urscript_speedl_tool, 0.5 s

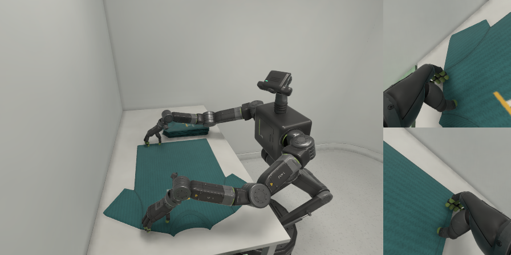R -257 763 1145, 0 100 -1, -98 0 -19, 60, tips 15 9 125, 21 84 125, 4 85 125, -12 85 122, -28 87 109. L -140 764 547, 0 100 0, 98 0 19, 60, tips 15 -9 125, 21 -84 125, 4 -84 125, -12 -85 122, -27 -87 109. Base. Camera 784, 0 48 88, 100 0 0

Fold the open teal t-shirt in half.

speedl(in_tool([-0.001, 0.000, 0.005, 0.00, 0.00, 0.00]), a=5) # right
rq_move(94) # right
set_thumb([0.000, 0.000, 0.000]) # right
set_index([0.000, 0.000, 0.000]) # right
set_middle([0.000, 0.000, 0.000]) # right
set_ring([0.000, 0.000, 0.000]) # right
set_little([0.000, 0.000, 0.000]) # right
speedl(in_tool([0.000, 0.000, 0.006, 0.00, 0.00, 0.00]), a=5) # left
rq_move(96) # left
set_thumb([0.000, 0.000, 0.000]) # left
set_index([0.000, 0.000, 0.000]) # left
set_middle([0.000, 0.000, 0.000]) # left
set_ring([0.000, 0.000, 0.000]) # left
set_little([0.000, 0.000, 0.000]) # left
set_base([0.000, 0.000, 0.000])
